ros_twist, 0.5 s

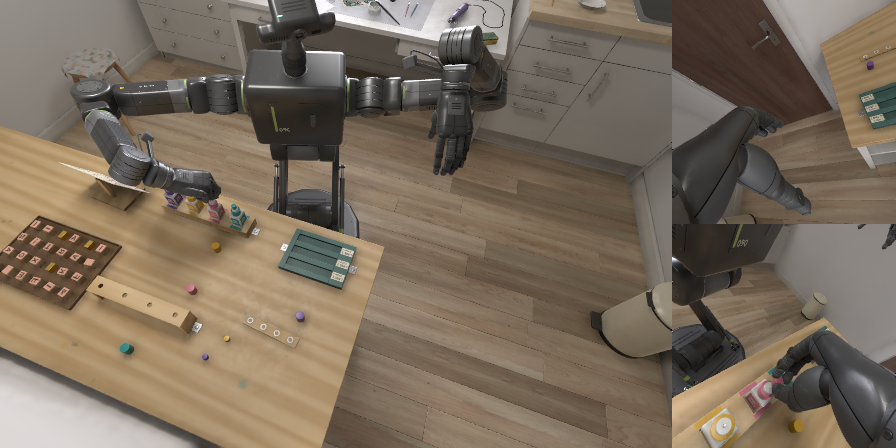R 336 -241 139, -16 6 -99, -16 98 9, 4, tips 15 36 124, 23 55 125, 6 55 125, -10 43 56, -22 42 51. L 349 351 336, 0 0 -100, -100 0 0, 96, tips 15 12 123, 21 -106 124, 4 -106 125, -13 -107 122, -28 -104 102. Base. Camera 927 105 901, -55 2 -84, 0 100 2

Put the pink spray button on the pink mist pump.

right_twist: {linear: {x: -0.002, y: 0.001, z: -0.031}, angular: {x: 0.00, y: 0.00, z: 0.00}}
right_gripper: {position: 0.000}
right_thumb: {thumb_x: 0.000, thumb_y: 0.000, thumb_z: 0.000}
right_index: {index_x: 0.000, index_y: 0.000, index_z: 0.000}
right_middle: {middle_x: 0.000, middle_y: 0.000, middle_z: 0.000}
right_ring: {ring_x: 0.000, ring_y: 0.000, ring_z: 0.000}
right_little: {little_x: 0.000, little_y: 0.000, little_z: 0.000}
left_twist: {linear: {x: -0.001, y: 0.001, z: 0.000}, angular: {x: 0.00, y: 0.00, z: 0.00}}
left_gripper: {position: 0.096}
left_thumb: {thumb_x: 0.000, thumb_y: 0.000, thumb_z: 0.000}
left_index: {index_x: 0.000, index_y: 0.000, index_z: 0.000}
left_middle: {middle_x: 0.000, middle_y: 0.000, middle_z: 0.000}
left_ring: {ring_x: 0.000, ring_y: 0.000, ring_z: 0.000}
left_little: {little_x: 0.000, little_y: 0.000, little_z: 0.000}
cmd_vel: {linear: {x: 0.000, y: 0.000}, angular: {z: 0.000}}
